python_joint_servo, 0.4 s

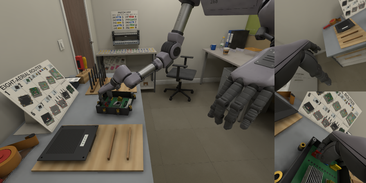R joints 17 0 55 -37 -45 61, 565 -341 905, 6 -5 -100, 76 -65 7, 3, tips 15 37 123, 21 56 125, 5 54 126, -12 43 55, -28 40 51. L joints 9 12 127 20 -98 -3, 470 280 1173, 0 0 -100, -97 26 0, 96, tips 15 12 123, 26 -105 124, 5 -106 125, -16 -106 122, -40 -102 103. Torso joints 678. Base. Camera 796 379 1366, -47 -74 -47, -83 55 -3
right.servo_j([0.293, 0.006, 0.966, -0.640, -0.782, 1.059])
right.gripper.move(0.003)
right.move_thumb(0.015, 0.037, 0.123)
right.move_index(0.021, 0.056, 0.125)
right.move_middle(0.005, 0.054, 0.126)
right.move_ring(-0.012, 0.043, 0.055)
right.move_little(-0.028, 0.040, 0.051)
left.servo_j([0.157, 0.209, 2.215, 0.348, -1.709, -0.061])
left.gripper.move(0.096)
left.move_thumb(0.015, 0.012, 0.123)
left.move_index(0.026, -0.105, 0.124)
left.move_middle(0.005, -0.106, 0.125)
left.move_ring(-0.016, -0.106, 0.122)
left.move_little(-0.040, -0.102, 0.103)
torso.move(0.678)
base.move(0.000, 0.000, 0.000)

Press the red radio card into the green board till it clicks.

right.gripper.move(0.017)
right.move_thumb(0.015, 0.030, 0.123)
right.move_index(0.022, 0.062, 0.125)
right.move_middle(0.005, 0.062, 0.125)
right.move_ring(-0.012, 0.041, 0.062)
right.move_little(-0.027, 0.038, 0.056)
